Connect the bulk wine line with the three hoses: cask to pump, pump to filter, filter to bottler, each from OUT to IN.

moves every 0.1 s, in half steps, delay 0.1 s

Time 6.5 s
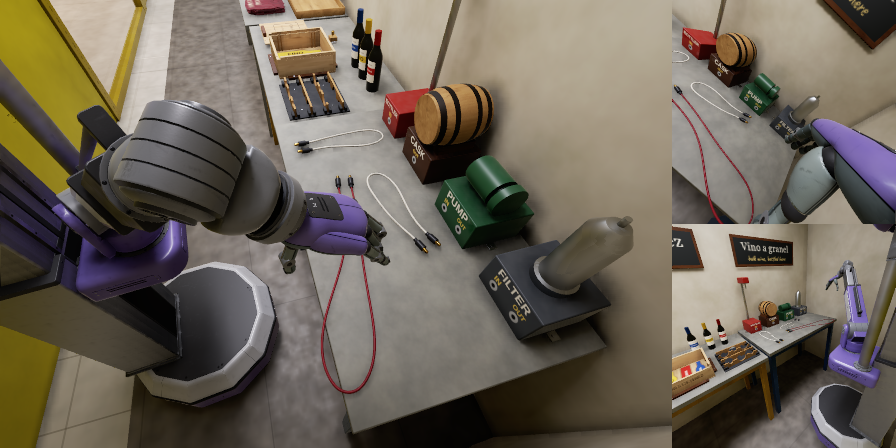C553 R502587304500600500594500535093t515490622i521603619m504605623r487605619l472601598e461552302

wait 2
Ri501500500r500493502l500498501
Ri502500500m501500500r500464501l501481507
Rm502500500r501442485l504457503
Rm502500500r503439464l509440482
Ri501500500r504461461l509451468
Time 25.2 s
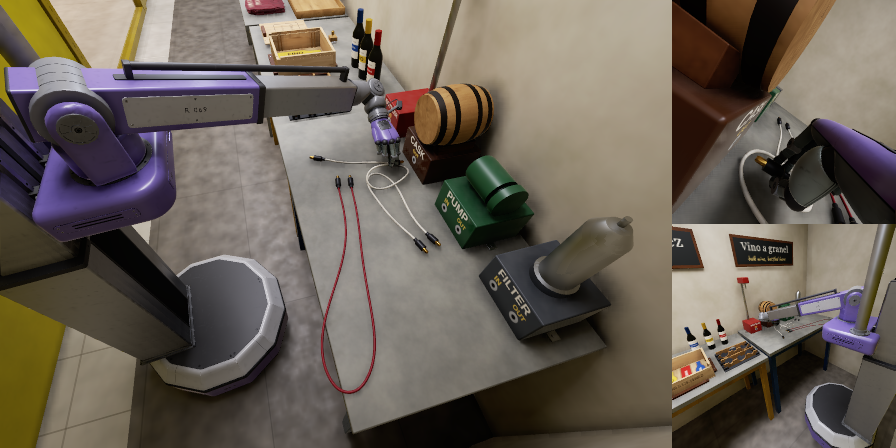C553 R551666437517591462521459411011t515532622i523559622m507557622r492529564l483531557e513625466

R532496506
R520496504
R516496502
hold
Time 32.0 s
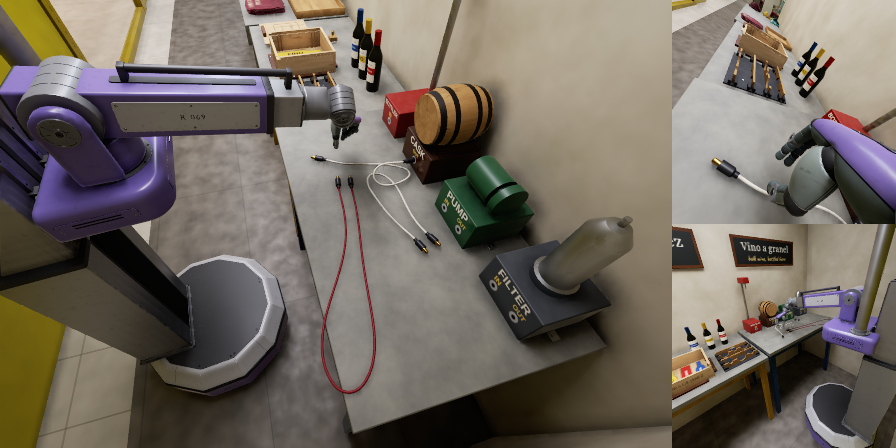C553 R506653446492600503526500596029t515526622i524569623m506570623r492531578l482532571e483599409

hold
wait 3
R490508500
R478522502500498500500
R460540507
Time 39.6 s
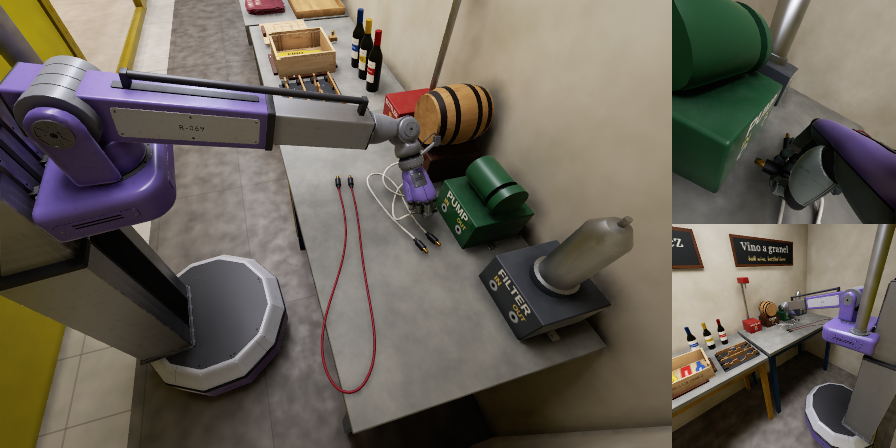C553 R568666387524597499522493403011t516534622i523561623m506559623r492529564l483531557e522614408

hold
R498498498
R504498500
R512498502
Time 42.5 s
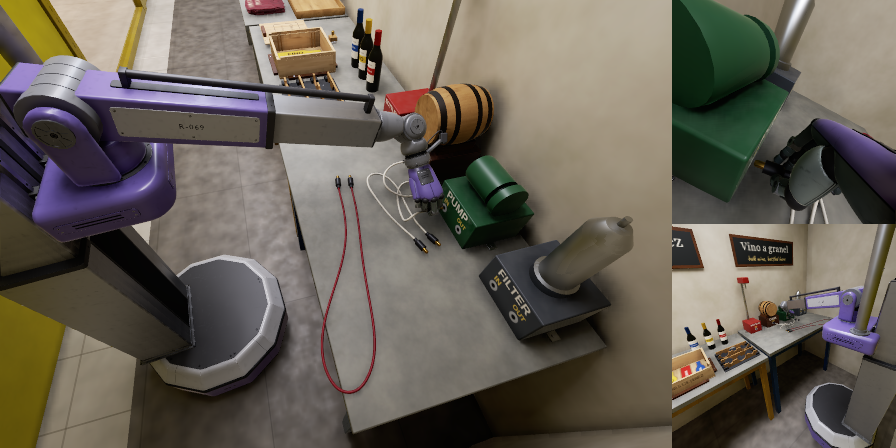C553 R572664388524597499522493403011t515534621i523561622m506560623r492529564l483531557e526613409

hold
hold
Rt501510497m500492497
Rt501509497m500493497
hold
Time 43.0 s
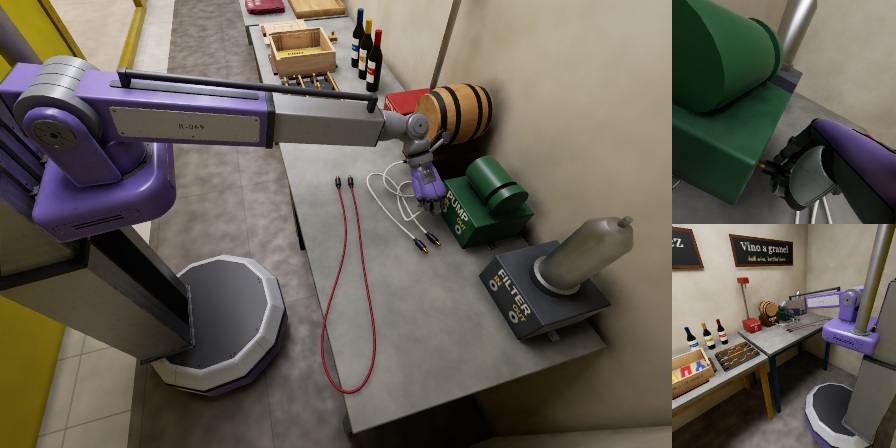C553 R574664388524597499522493403011t515534621i523561622m506560623r492529564l483531557e528613410

R502498500t502520492i499490497m499487494r499500500l501500502
R508498504t505534482i497482494m499479489l501500503
R512500506t508544471i496476490m498473484l501500502
R514500506i496476490r500500498l501500501
R514500506504500500500t509544469
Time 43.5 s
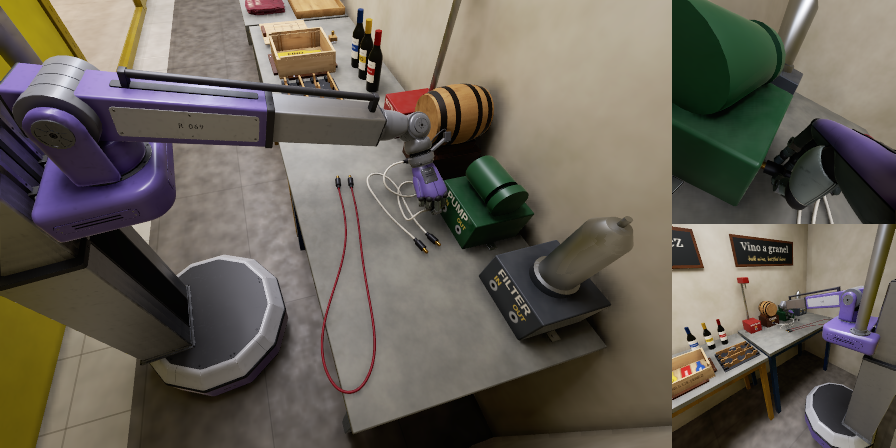C553 R575664389524597498522493403008t514536621i523560622m505559623r492529565l483531558e529613410

R518500508512500502500i496476490m499473483l500500499
R520500508518500504500
R522500510520498504500
R524498510520498504500
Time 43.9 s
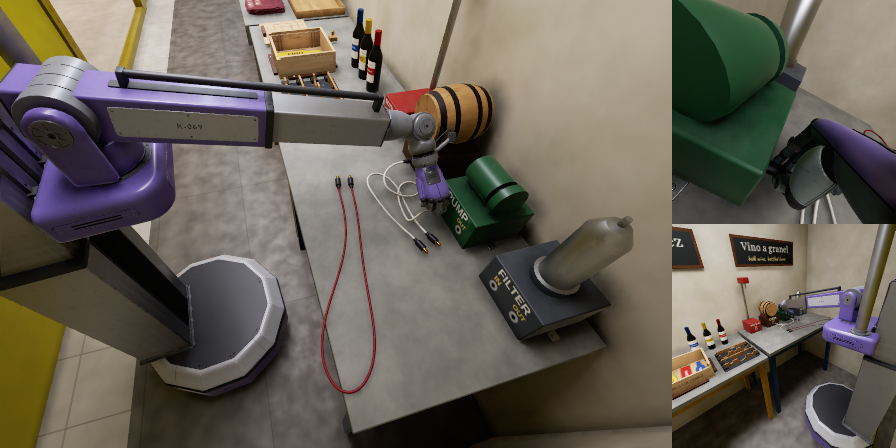C553 R576664389522597506521501402008t513537620i523560622m505560624r492529564l483531557e531612408

R526498512520498504500
R526500512522498504500
R526500512522496504500
R522500508518496502500
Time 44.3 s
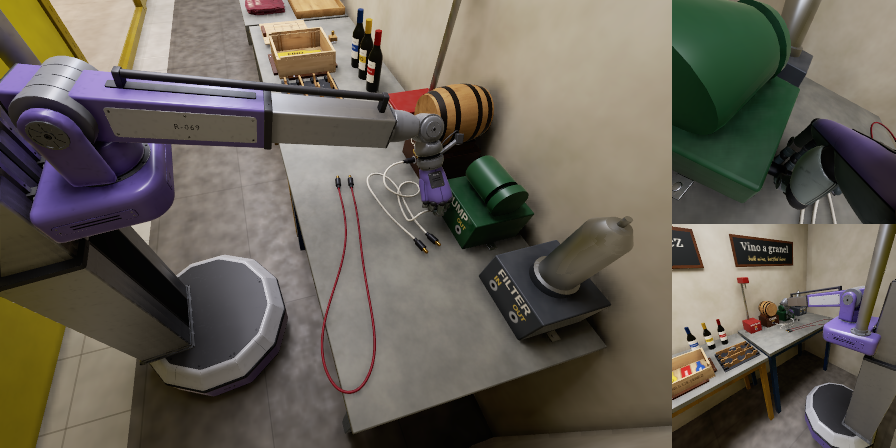C553 R576664389518597518520514403007t512538620i523560622m504561624r492529564l483531556e534609403

R514500502
R508502498506496498500
R504502496
R504502498
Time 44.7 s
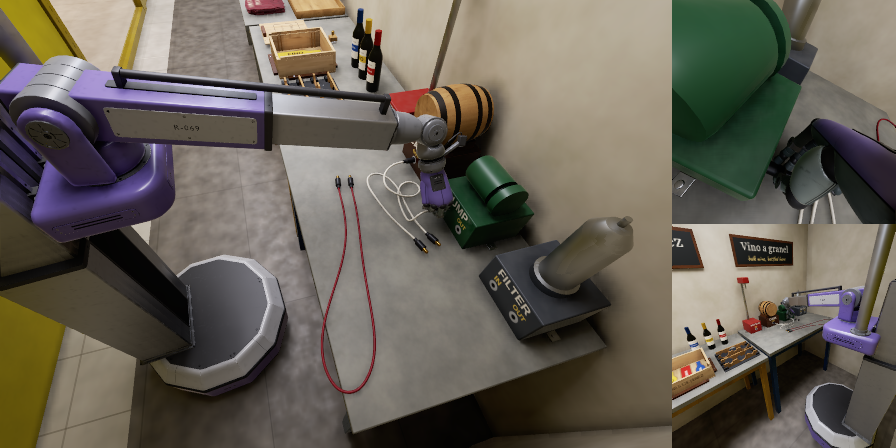C553 R576664389516596523521520404007t513538621i523559622m504560624r492529564l483531556e535608400

R504500498
hold
hold
R512500510494500496500
R518500518486500494500
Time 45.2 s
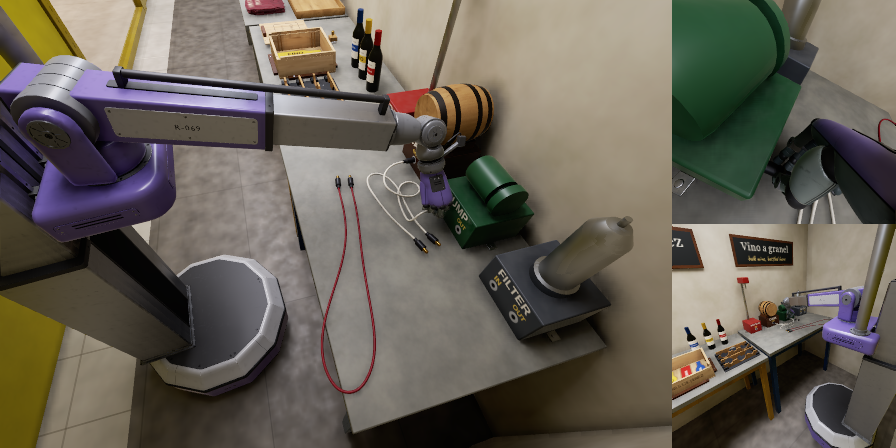C553 R576664388517596524521520404007t514537621i524559622m505560623r492529564l483531556e534607399

R522500522482500494500
R524500524482498494500
R526502524482496492500
R528502524482496490500
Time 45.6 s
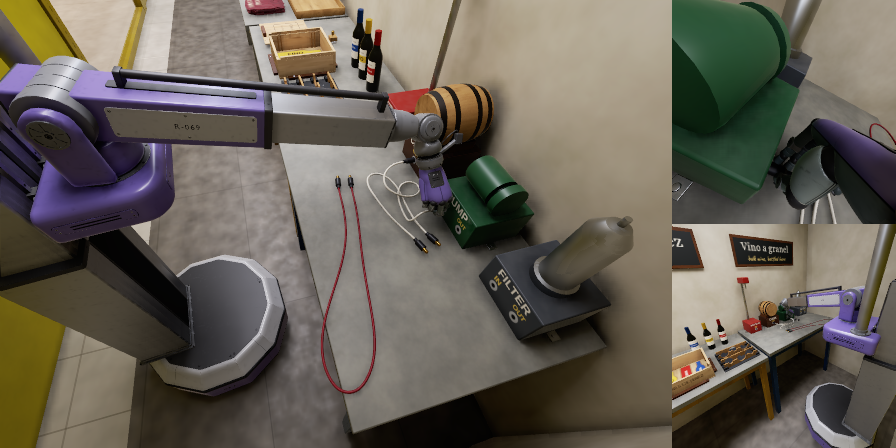C553 R576664389519597513520509402007t512539620i523560622m504561624r492529564l483531556e534610405

R528504524482496490500
R502504500504500502500
Rt512539471m501468482
hold
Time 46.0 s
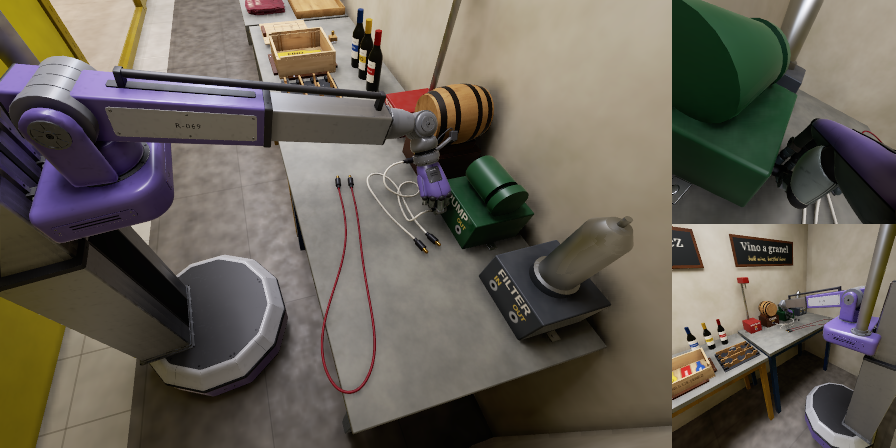C553 R576664390521598504520500402006t512540619i523560622m504563624r492529564l483531556e533612409

Rt509537474i496478491m500471484l501500501
hold
R506502504
hold
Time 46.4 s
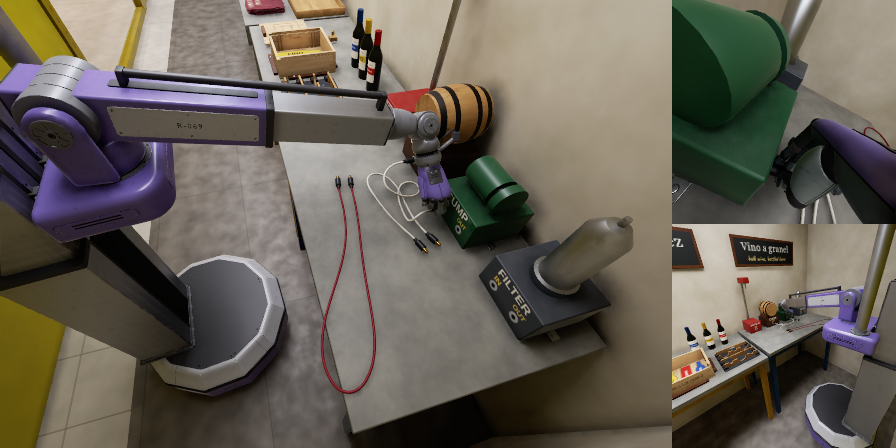C553 R576664389520598507520503402006t512540620i521560622m504563625r492529564l483531557e533610407

R504504504492496494500
R504504504482492490500
R504504504484494492500
hold
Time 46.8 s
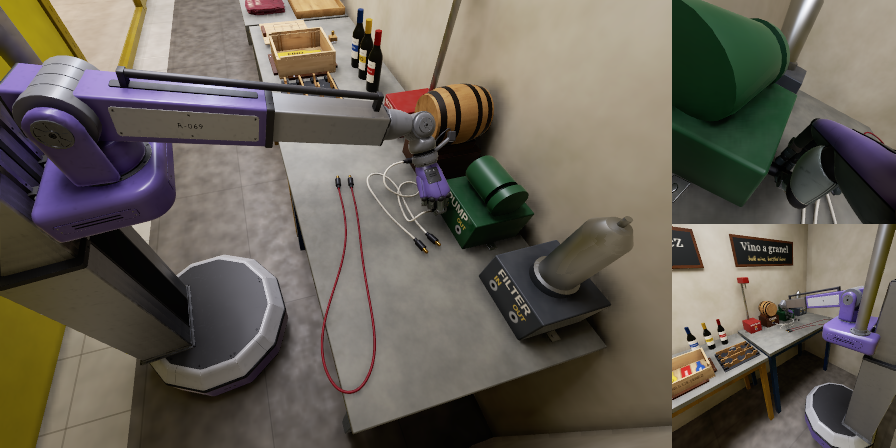C553 R576664390524597501522495403006t512540620i521560622m504563625r492529564l483531557e531612409

hold
hold
R516504510508498502500
R526506516514498504500
R532506518520498504500
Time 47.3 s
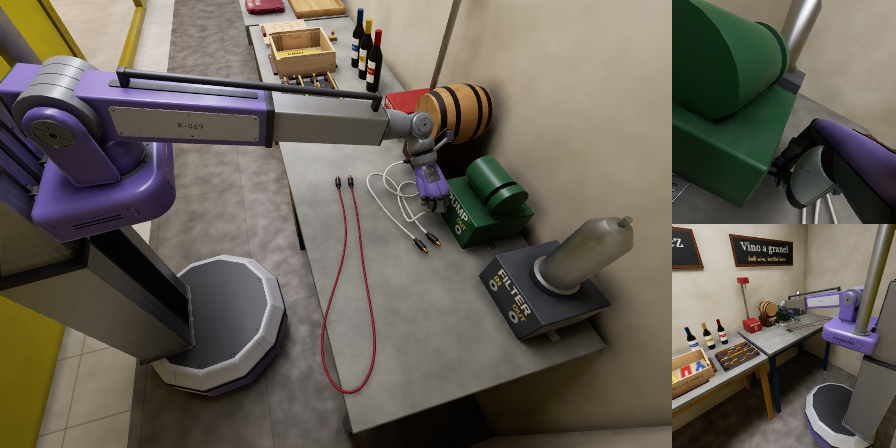C553 R576664390524597500522495403006t511540619i521560622m504563625r492529564l483531557e531613410

R534506520522498504500
R534506519522496504500
R524510514522498506500t509524483i500482492m499471484
R516510514522498504500t509517490i501486495m499476488l501500502
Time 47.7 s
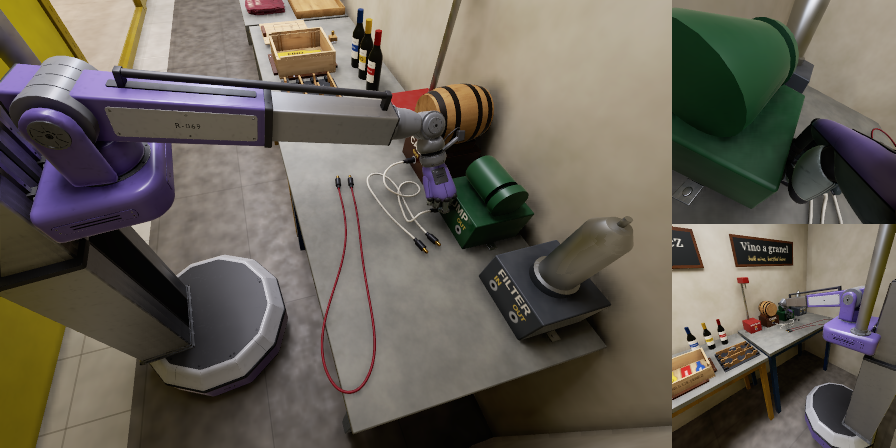C553 R580663390520597512522508403000t511553613i519554620m505559623r492529564l483531557e537609406

R516510514522498504500t508513493i501489496m499478490r499501500
R506510506516496500500t506509496i500493498m499481492r499501501l501500503
R494510498t505505498i500496499m498485493r499500502l501500504
R488510496504498498500t505500501i501500500m500488495r500500502l501500504
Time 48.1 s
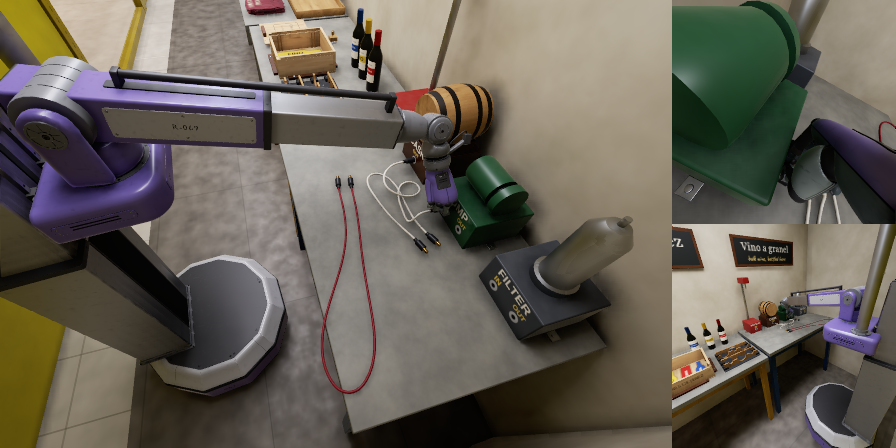C553 R579663389516596523522520404000t512552615i521552620m505558624r492529565l483531558e538607400

R484510496t504496503i501504501m504492497r500500503l500500505
Rt503492504i501504501m502494498r500501503l500501505
Rr499501503l500501505
Rr500500502
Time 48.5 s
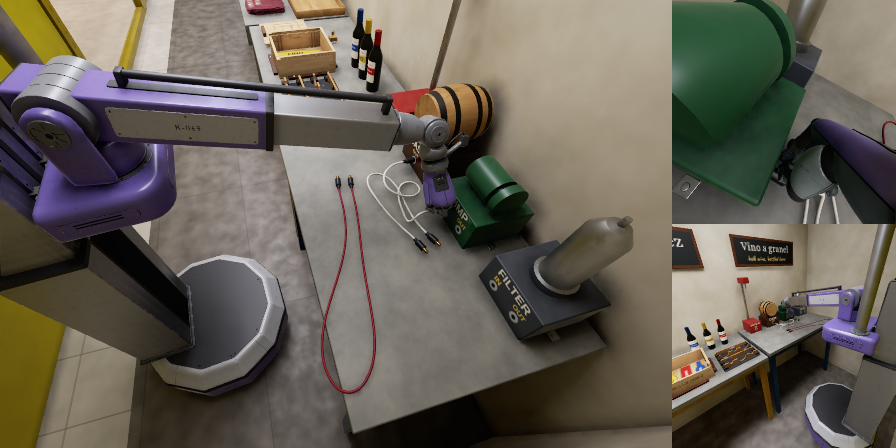C553 R578664389517595525523521405000t515551616i523556621m506557623r492530570l483531562e535607398

Rr500500502l500500503
hold
Rt500492504i499501500m500496498
Rt500486505i500505501m500502499r500500502l500501502
Rt499479505i500510501m500510499r499501503l500501502
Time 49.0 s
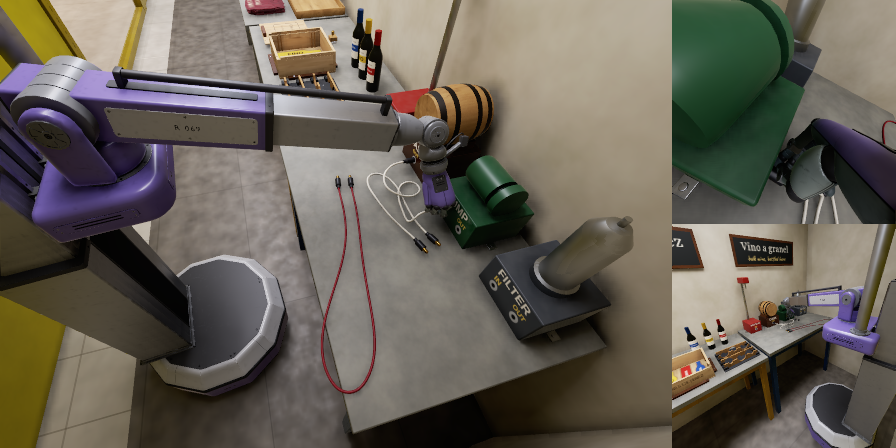C553 R578664388517595525523521405000t516550616i524557622m507557623r492530574l482531566e535607398

Rt499476506i500511501m500512500l500501502
Rt498473506i500507500m500510500r500501503l500501502
Rt497470507m500504500l500501502
Rt497467508r500500501
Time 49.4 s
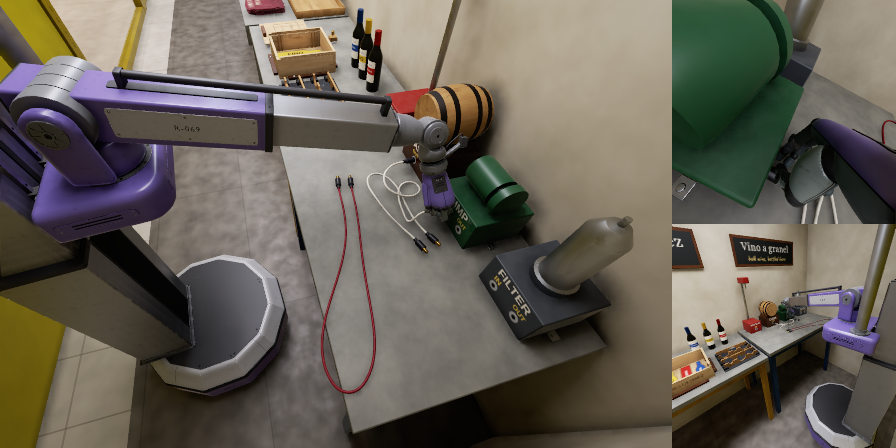C553 R577664388517595525522521405008t518545615i524569623m507568623r491531577l482532568e535607398

Rt497469506l500500502
R500500500496500500500t499498501
R498496500488498502500t500509499
R496496502480496504500t501512499
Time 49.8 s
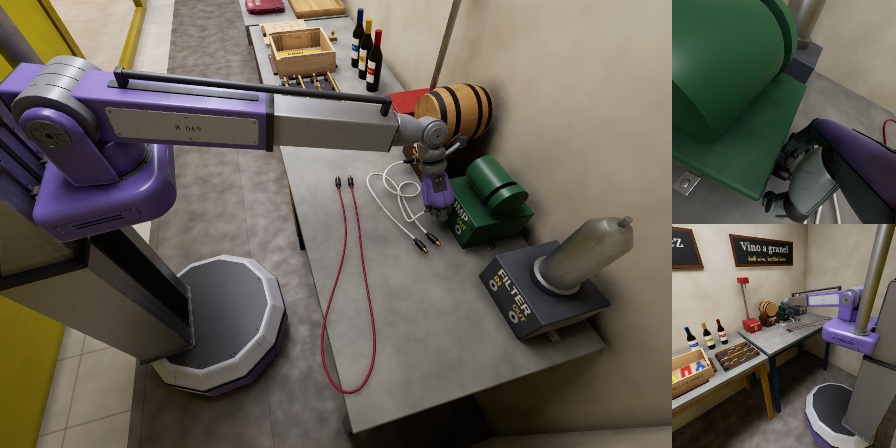C553 R578665389517596524523520405041t514513623i524569623m507569623r491531578l482532570e535608399

R496496506474494504500
R494498506470494504500
R494498506470494504500t500502500
R496502504474496504500
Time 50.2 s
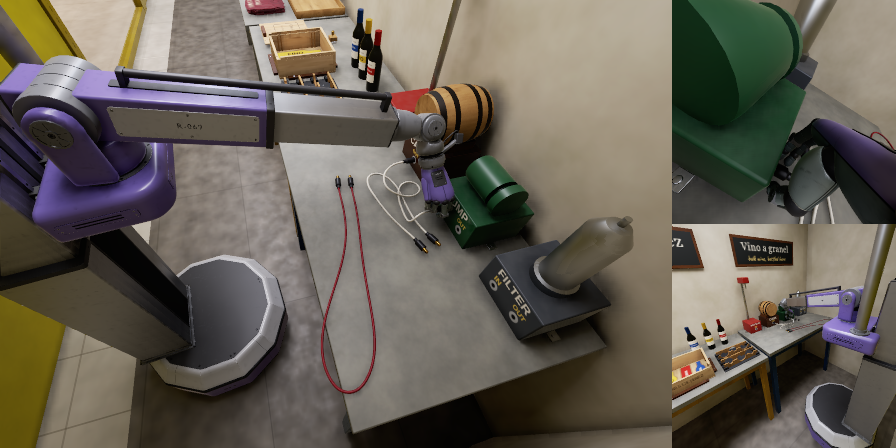C553 R577665389513599509526505404029t515525622i524569623m507569623r491531578l482532570e535610406

R498510504484496502500
R498512500
R498508500498500500500
hold
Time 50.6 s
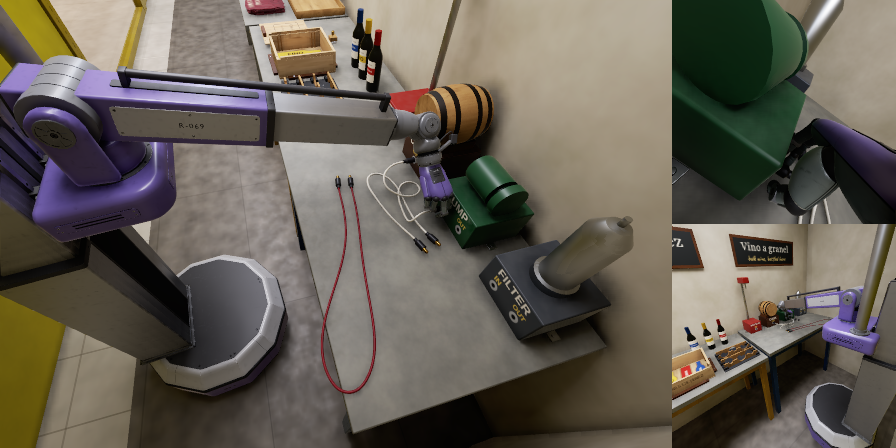C553 R576666390511599497528494404028t515526622i524569623m507569623r491531578l482532570e535614411

hold
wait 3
R498496496
R496496496
hold
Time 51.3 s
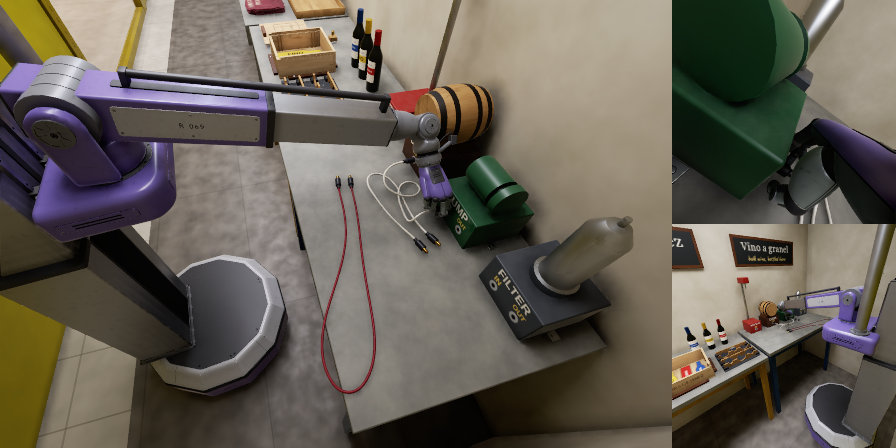C553 R576667390511599497528494404028t515526622i524569623m507569623r491531578l482532570e535614411

hold
hold
R494496496
R492494496t500502500m500499500
R492494496t500505500i500497500m500496500
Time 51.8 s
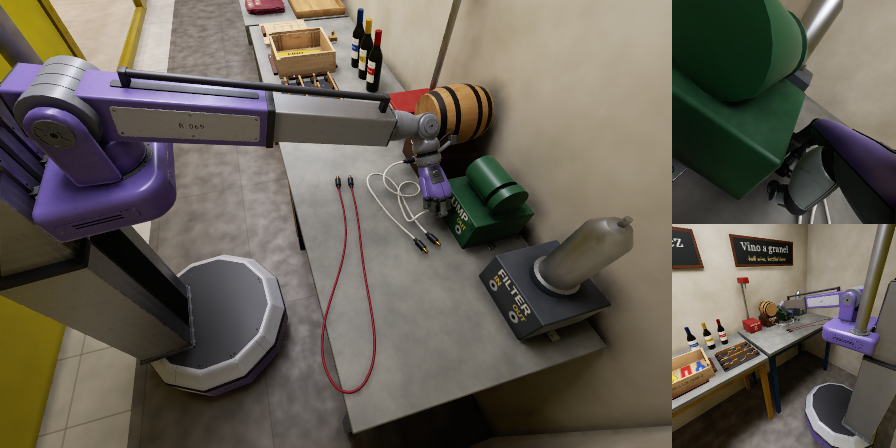C553 R576667389511599497528494404028t515526622i524569623m507569623r491531578l482532570e535614411

Rt500505500
Rt500505500i500496500m500496500
Rt500505500i500496500m500496500
Rt500504500i500496500m500496500
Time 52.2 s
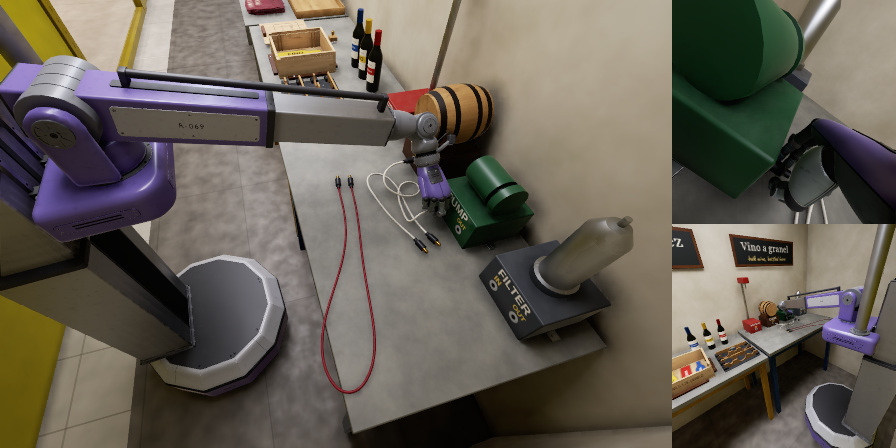C553 R575666389511599497528494404020t515531622i524566623m507565623r491531578l481532570e534613411

Rt500504500i500496500m500496500
Rt500499500i500501500m500495500
Ri500501500m500495500
Rt500504498i500497499m499499499
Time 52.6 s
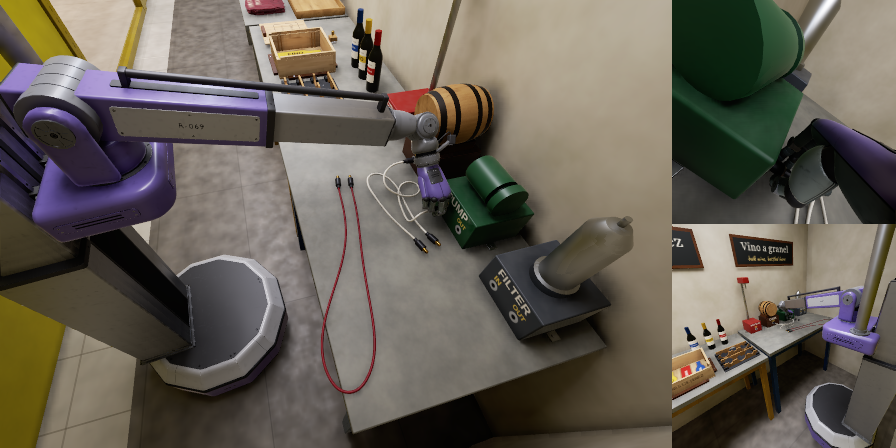C553 R575666389511599497528494404014t515534623i524564623m507561623r491531578l481532570e534613411

Rt501511497i499493499m499497498r500499497l501499498
Rt501511497r500499496l502499496
Rt501511497i499493499m500495498r500499496
Rt501511496r500499496l502500496
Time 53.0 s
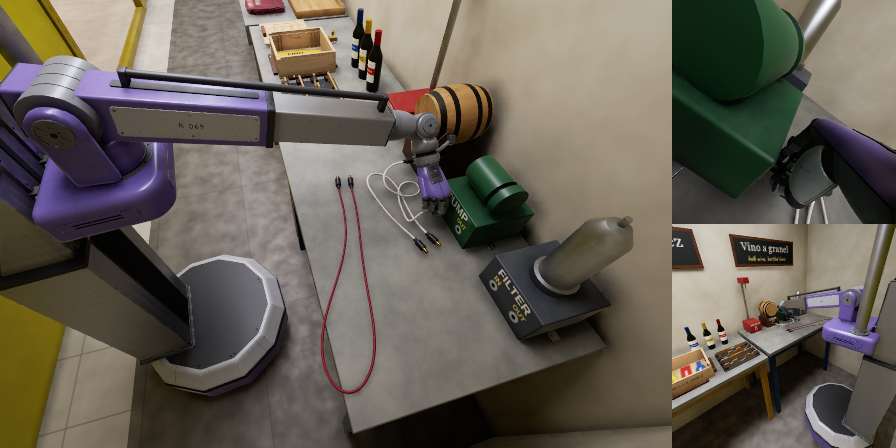C553 R575666389511599497528494404012t515535622i524563623m506560622r491531577l482532568e534613411

Rr500499496l502500496
Rr500499496l501499496
Rr500499496l501499496
Rt501512496r500499496l500499496
Ri499493499m500495498r500499496
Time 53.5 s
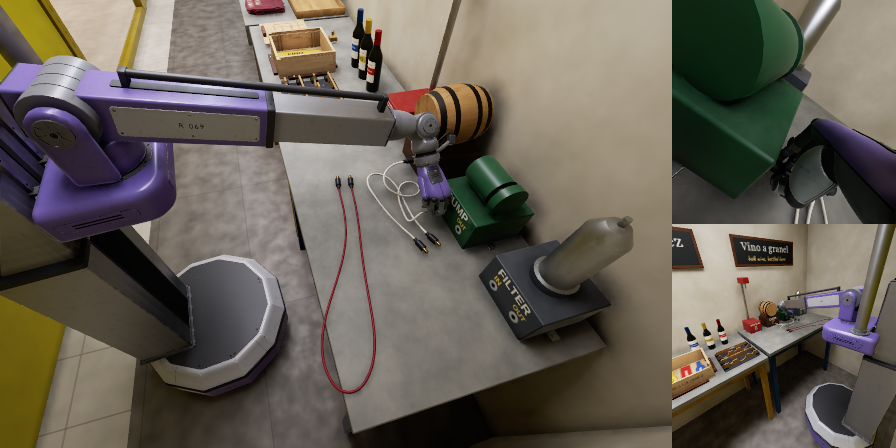C553 R575666389511599497528494404011t515535622i524563623m506560622r492529572l484531562e534613411

Rt501512495i499492498r500499496l500500498
R498498500t503523490i498487497m499490495r500500496l500501499
R498500504t505535480i496479493m498483491l500501500
R502502506t506540475i496475491m498480489
R506502506t507540474m500480489r500500497l501500500
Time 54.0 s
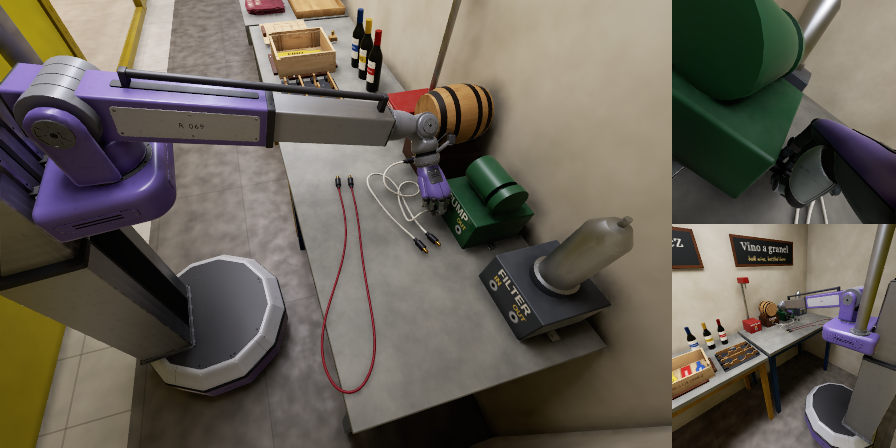C553 R575666389511599497528494404009t515537621i523563623m504559622r492528567l483531558e534613411

R508500504504500502500t509543469i499472489m502478487
R514500506510500504500t509543468i503471489m499477486
R520500508516500504500
R522498512520500504500r500501497
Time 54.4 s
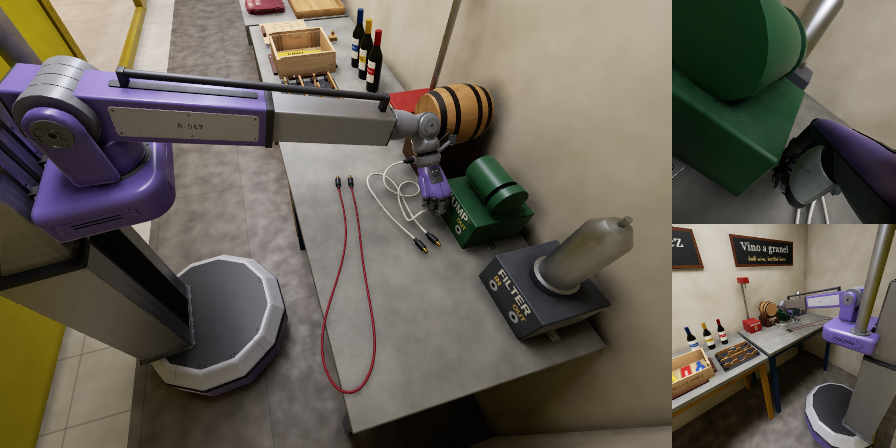C553 R575667390510600499527496404008t514538621i522563623m506559622r492528566l484531557e536613410

R524498514522498504500
R526498516522498504500
R524496512520496504500
R522494512520496504500
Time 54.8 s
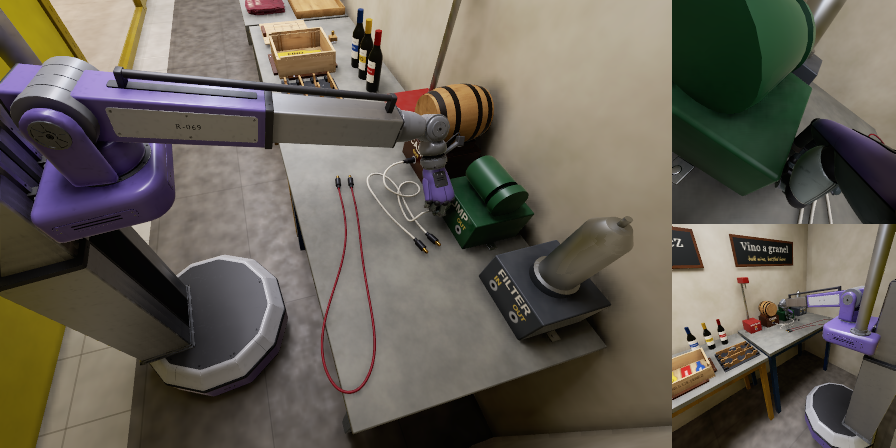C553 R577667390506599512526510404008t513539620i522564623m506560623r492529565l483531557e539611406

R516494508518496504500
R508494500
R502494496
R500494496
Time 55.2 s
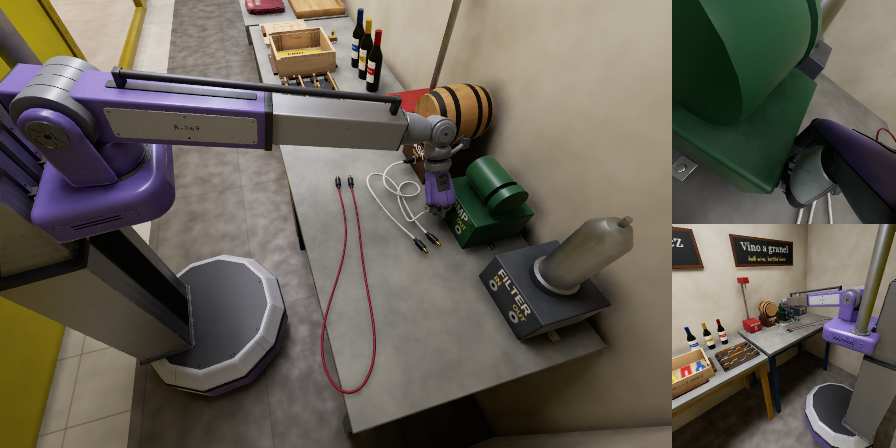C553 R577667390503597522525521406008t514539620i522564623m506559622r492529565l483531557e540609401

R500496496
hold
R500496498
hold
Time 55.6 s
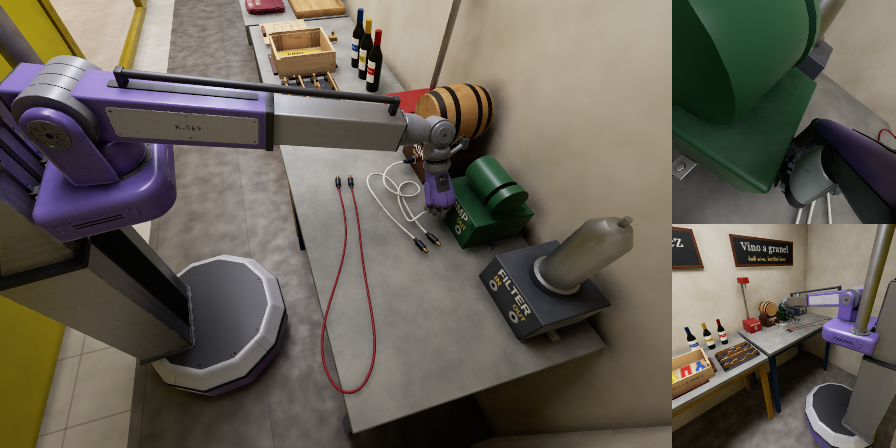C553 R576667390503597523527521406007t515539620i523563623m506559622r492529565l483531557e539608400

hold
R508496506492500498500t508544468i496469488m498475485
R514494514486500494500
R516496518482498492500
R518496520480498492500
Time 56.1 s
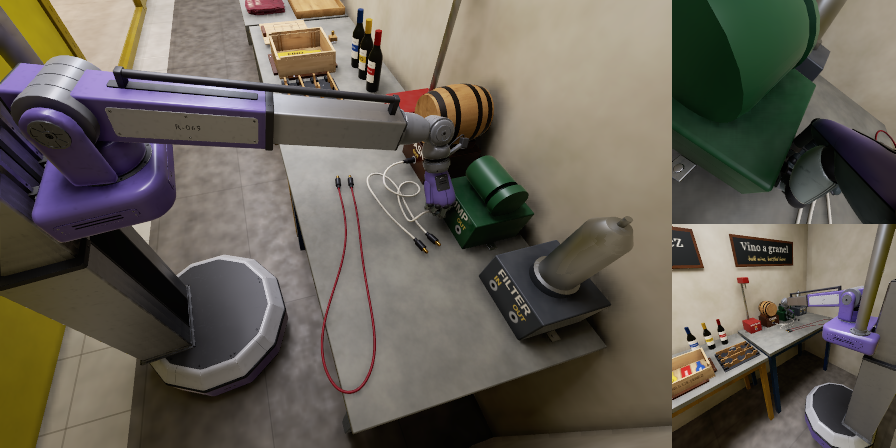C553 R577667390504598518526517405007t514539621i523563623m506559623r492529565l483531557e539609402

R522496520480498494500
R524496522480496492500
R522498522480496492500
R520496520480496492500
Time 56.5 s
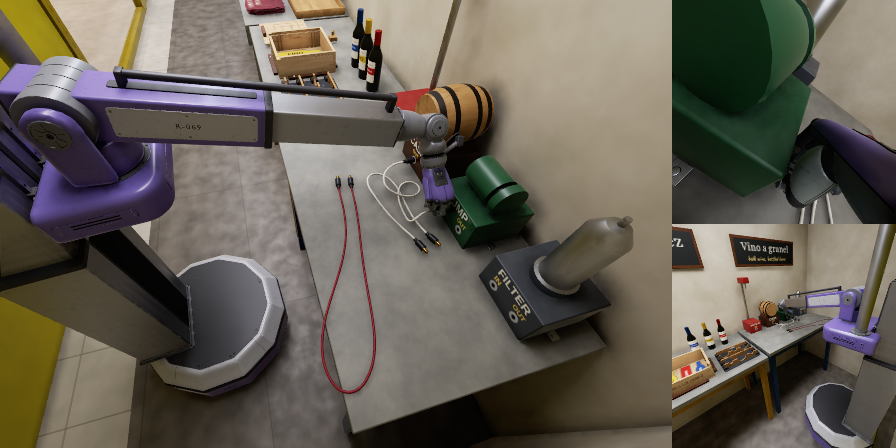C553 R577667390507600505525503403007t513539620i523564623m505560623r492529565l483531557e539612409

R512496510
R504494500494494496500
R498492496
R498492496
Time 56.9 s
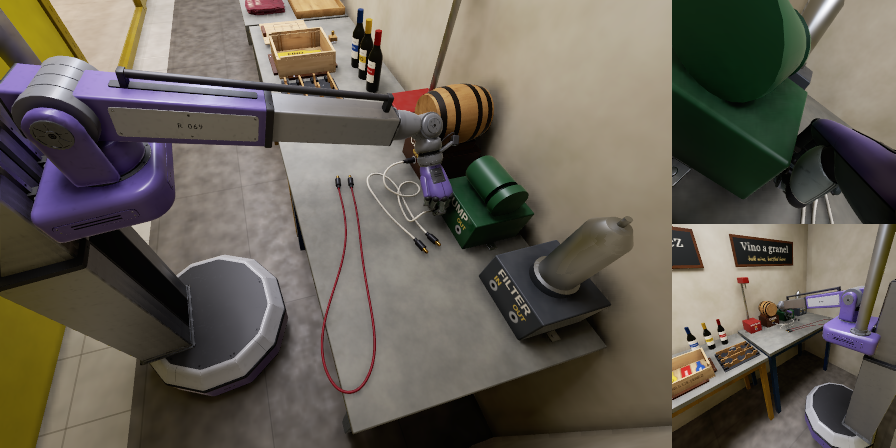C553 R577667390510599497525494403007t513539620i523564623m505559623r492529565l483531557e537615412

R498492498
hold
hold
R502494500t508540472i496472489m499477486r500500499
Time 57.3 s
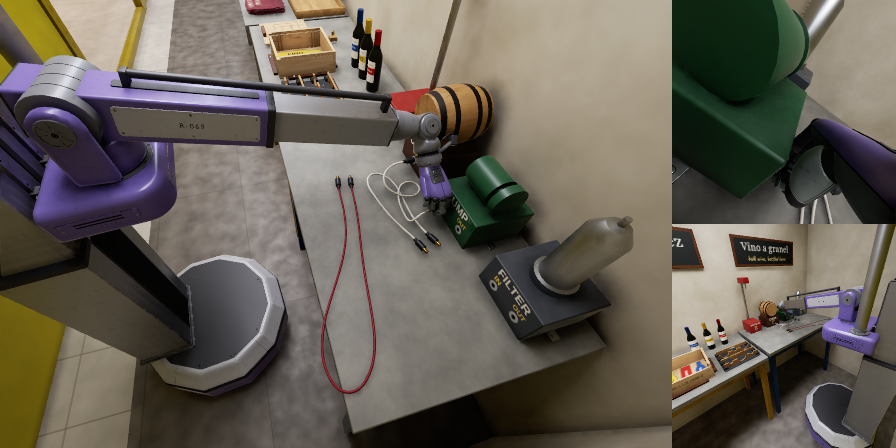C553 R576667390510599497527494404007t514539620i524563623m506558623r492529565l483531557e536614412

Rt504522489i498485496m499490494r499500503l501499504
Rt501497499i500500499m500505499r499502510l500501508
Rt501487501i501506500m501510500r499501508l499502512
Rt501486502m501511501l499502510
Rt501488502i500505500m501508501r500501503
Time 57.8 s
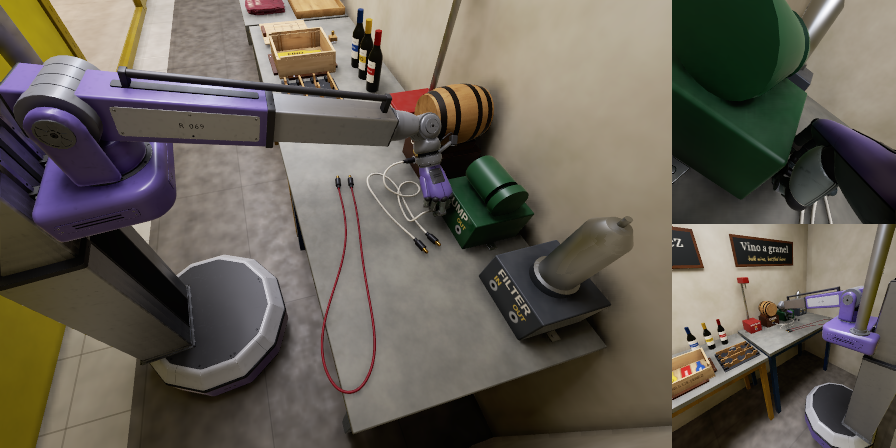C553 R577667390511599496527494404015t515535620i523565623m506563622r492530573l483531564e536614412

Rt500496501i500502500m500502500r500501503
R498496498i499500500
R490486496t500502500i500499500l500501502
R480476492
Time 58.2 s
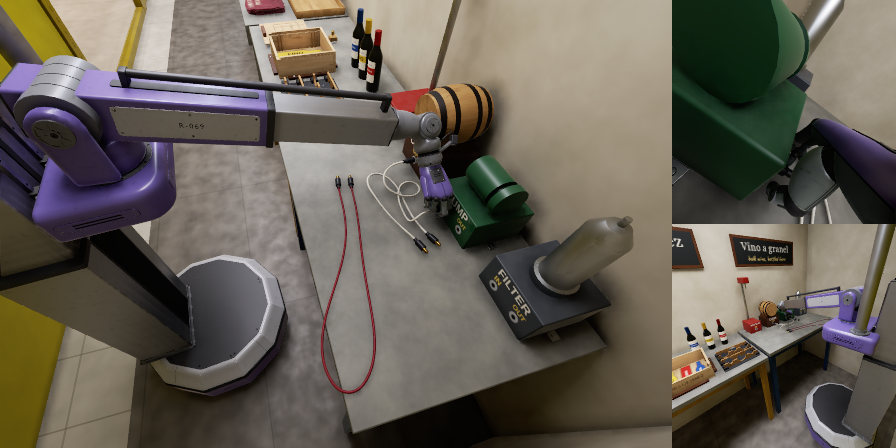C553 R577667390511599496527493404030t515525622i524570623m506570623r492531578l482532569e536614412

R458466487l500500501
R440464481500502498500
R434470475502510498500
R442480469502522496500
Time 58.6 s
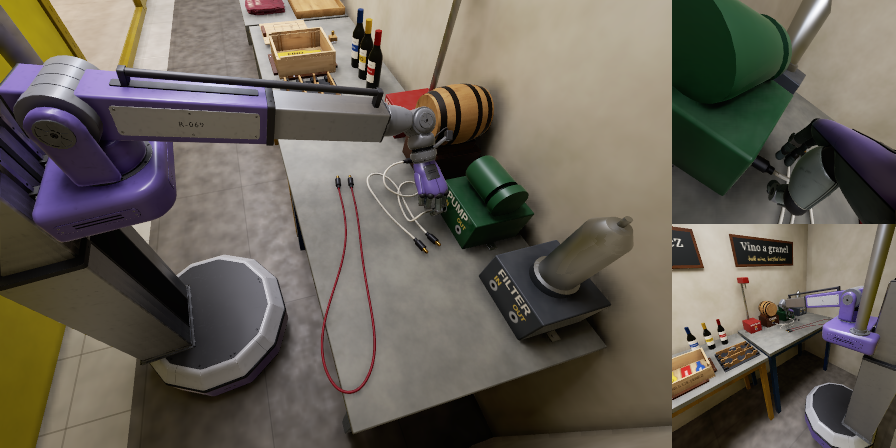C553 R570661388511599496527493404028t515526622i524569623m506569623r491531578l482532570e529609410

R455490463502536494500
R463496456504548492500
R467498452504558490500
R467498450502562490500
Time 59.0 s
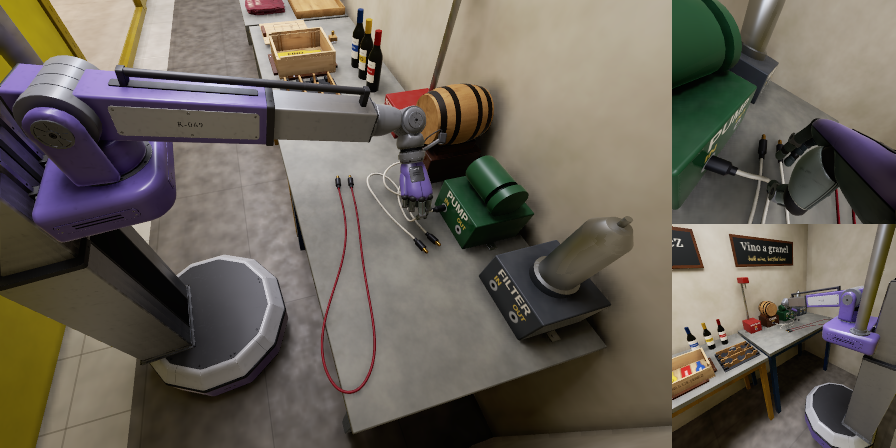C553 R560659381515599495506495400028t515526622i524569623m506569623r491531578l482532570e524607405

R469498452500562490500
R467498452500562490500
R467498452500564488500
R467498452498562490500
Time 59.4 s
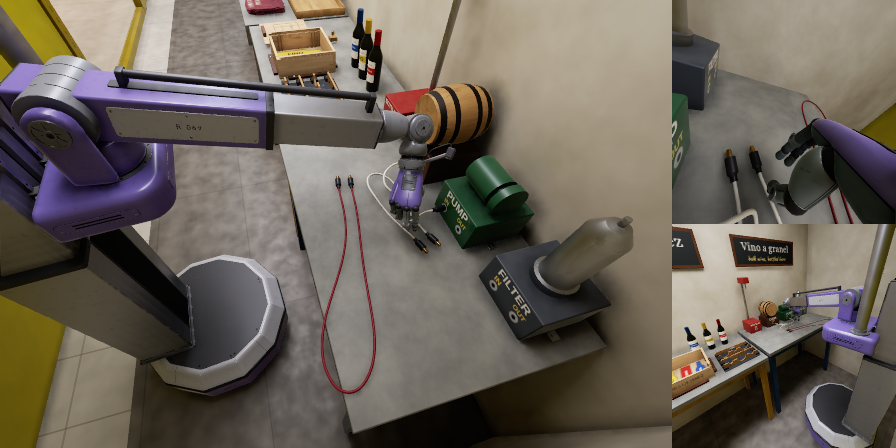C553 R554659371519598490464497407028t515526622i524569623m506569623r491531578l482532570e527607400

R471498454496558490500
R475498460496552492500
R480498470496542494500
R486498480498528496500
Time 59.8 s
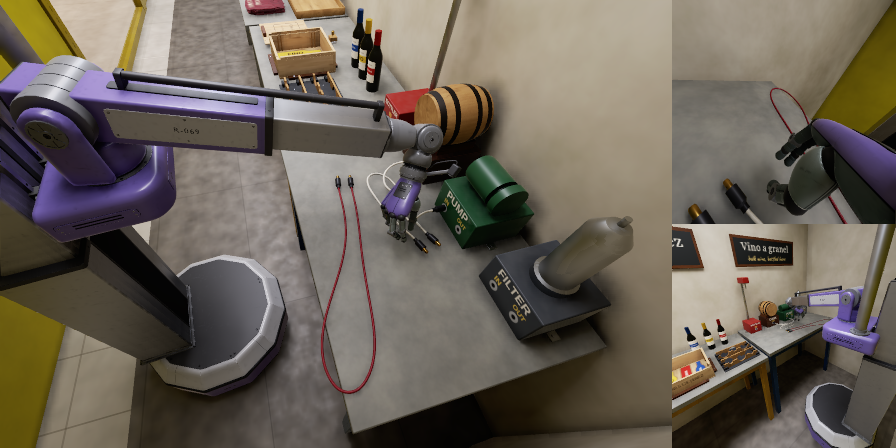C553 R549659362520596480430500428028t515526622i524569623m506569623r491531578l482532570e531607392

R492498490498514498500
hold
hold
R500498498
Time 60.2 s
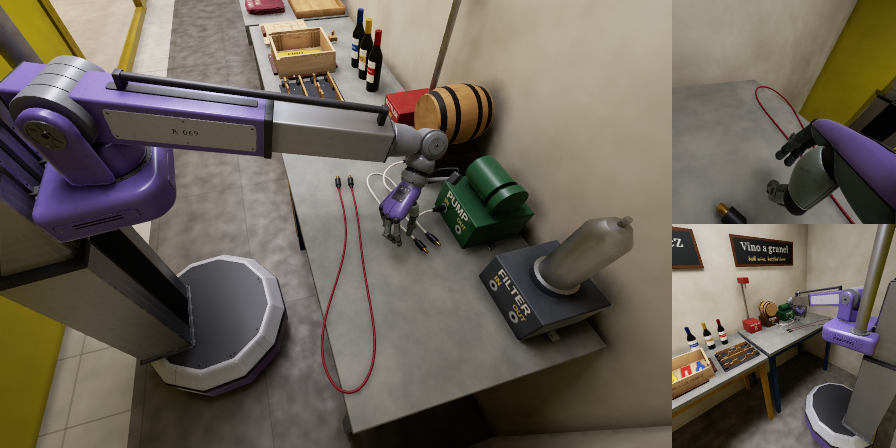C553 R547659360519595476421500438028t515526622i524569623m506569623r491531578l482532570e532608389

hold
B503502499
B514508499
B528516500
B539522500
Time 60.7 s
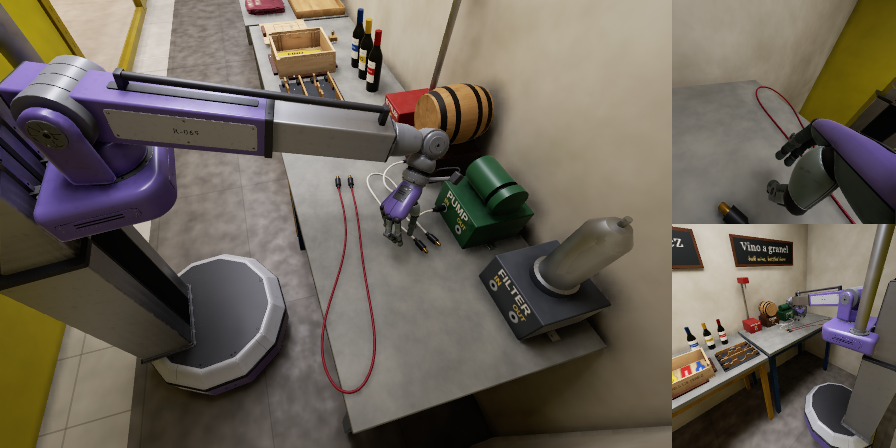C553 R548658360519595476421500438028t515526622i524569623m506569623r491531578l482532570e534608391

B542523500
B538521500
B527515500
B513508500
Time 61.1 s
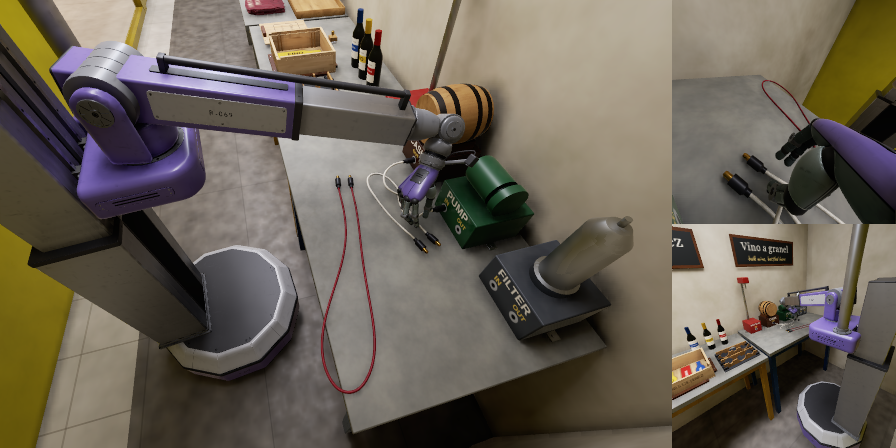C553 R561659376519595476422500438028t515526622i524569623m506569623r491531578l482532570e546608406

hold
hold
hold
hold
